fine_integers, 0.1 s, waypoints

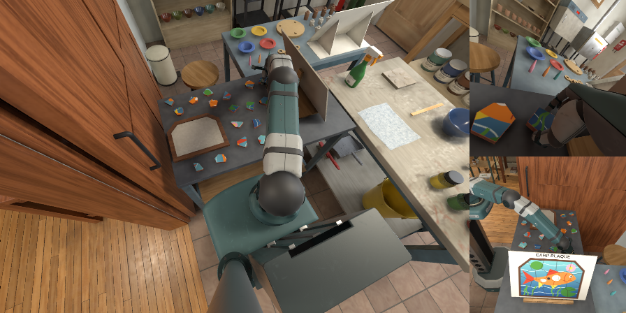R 746 -363 30, 8 10 -99, 77 -63 0, 27, tips 15 17 125, 15 74 125, 6 43 69. Base. Camera -3 148 817, 40 -17 -90, -40 -92 0
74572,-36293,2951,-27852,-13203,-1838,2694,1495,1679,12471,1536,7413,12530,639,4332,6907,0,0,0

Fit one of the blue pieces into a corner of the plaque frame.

72673,-33412,5145,-27933,-12977,-1943,1241,1499,2112,12382,1582,6935,12468,636,4329,6977,3,0,1
